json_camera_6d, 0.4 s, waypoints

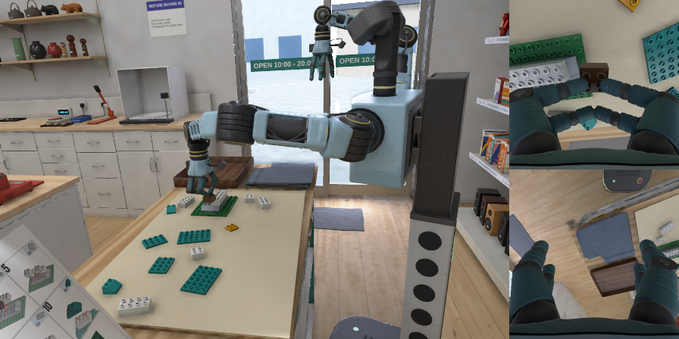R 269 -373 1378, 6 95 31, -53 29 -80, 112, tips 19 -66 131, 19 66 131, -19 66 131, -19 -66 131. L -165 91 1138, 7 95 30, -34 30 -89, 12, tips 19 14 109, 19 -14 109, -19 -6 105, -19 7 105. Base. Camera 518, -6 -95 -31
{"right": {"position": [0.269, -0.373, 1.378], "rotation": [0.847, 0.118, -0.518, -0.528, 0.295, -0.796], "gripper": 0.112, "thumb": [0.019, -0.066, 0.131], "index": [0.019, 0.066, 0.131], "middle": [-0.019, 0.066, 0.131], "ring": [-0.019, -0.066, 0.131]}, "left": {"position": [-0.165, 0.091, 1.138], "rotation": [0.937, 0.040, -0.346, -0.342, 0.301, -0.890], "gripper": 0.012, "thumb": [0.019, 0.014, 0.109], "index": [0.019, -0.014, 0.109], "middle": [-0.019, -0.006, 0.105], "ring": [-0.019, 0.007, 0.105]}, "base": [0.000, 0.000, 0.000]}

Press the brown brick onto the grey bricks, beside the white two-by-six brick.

{"right": {"position": [0.269, -0.373, 1.378], "rotation": [0.847, 0.117, -0.518, -0.528, 0.293, -0.797], "gripper": 0.112, "thumb": [0.019, -0.066, 0.131], "index": [0.019, 0.066, 0.131], "middle": [-0.019, 0.066, 0.131], "ring": [-0.019, -0.066, 0.131]}, "left": {"position": [-0.177, 0.066, 1.224], "rotation": [0.978, 0.008, -0.207, -0.199, 0.314, -0.928], "gripper": 0.000, "thumb": [0.019, 0.009, 0.106], "index": [0.019, -0.006, 0.104], "middle": [-0.019, -0.006, 0.105], "ring": [-0.019, 0.007, 0.105]}, "base": [0.000, 0.000, -0.001]}
